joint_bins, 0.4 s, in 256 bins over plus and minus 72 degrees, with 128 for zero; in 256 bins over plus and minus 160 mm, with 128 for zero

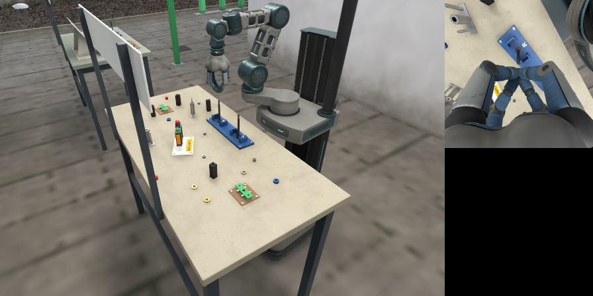R joints 58 -47 -31 133 0 79 -101, 326 -176 197, 0 0 -100, 1 100 0, 5, tips 0 -13 155, 12 0 155, 0 12 155, -12 0 155. Torso joints 575. Base. Camera 1042 828 732, -48 -66 -58, -80 60 -2

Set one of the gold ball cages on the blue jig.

124 135 126 133 128 125 153 0 128 128 128 128 128 128 128 128 128 128 128 128 128 128 128 128
